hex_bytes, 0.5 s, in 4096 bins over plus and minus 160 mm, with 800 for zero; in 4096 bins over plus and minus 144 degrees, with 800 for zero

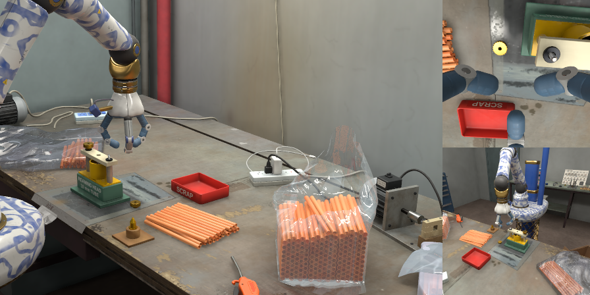R -222 571 1674, 0 100 0, -26 0 97, 37, tips 0 -26 133, 22 14 132, -23 13 132. Base. Camera 718, 1 32 95, 100 -2 0

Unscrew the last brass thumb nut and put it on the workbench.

97299E7D38077FEB52BD5800800800800800800800800800800800800
